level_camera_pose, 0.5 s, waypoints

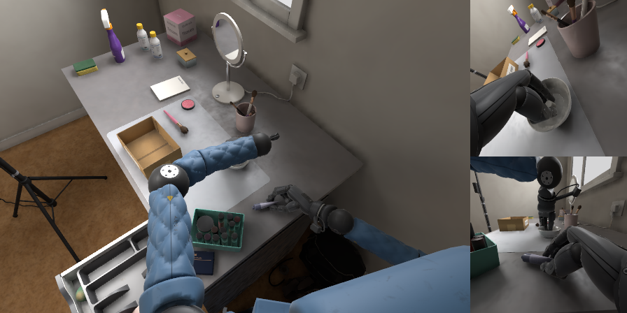R 145 826 394, -74 67 5, -26 -36 90, 7, tips 17 34 124, 25 59 125, 6 57 125, -13 42 59. L 23 821 572, 0 100 0, 72 0 -70, 10, tips 17 -31 124, 24 -58 125, 6 -58 125, -13 -42 59. Camera 847, 2 82 58, 100 -2 0
R536707348426567505474464590007t500500500i500500500m500500500r500500500 L506705393500600500572500430010t500500500i500500500m500500500r500500500

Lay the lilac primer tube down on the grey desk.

R536707348426568505474464590010t500499500i500501500m500502500 L506706393500600500572500430013t500502500i500498500m500499500r500500499
